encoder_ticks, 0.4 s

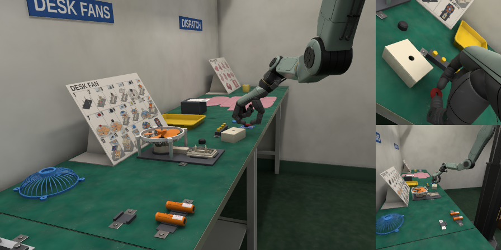R joints 65 15 73 35 -74 -70, 411 -417 837, 0 0 -100, 100 0 0, 7, tips 22 36 129, 25 72 130, 8 54 78, -13 50 69. Torso joints 782. Base. Camera 180 750 1156, 38 -89 -25, -92 -38 -6
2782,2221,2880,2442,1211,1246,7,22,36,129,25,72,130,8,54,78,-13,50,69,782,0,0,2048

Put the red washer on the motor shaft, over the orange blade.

2676,2165,3013,2406,1205,1383,0,22,40,128,25,68,129,8,54,78,-13,50,70,782,0,0,2048
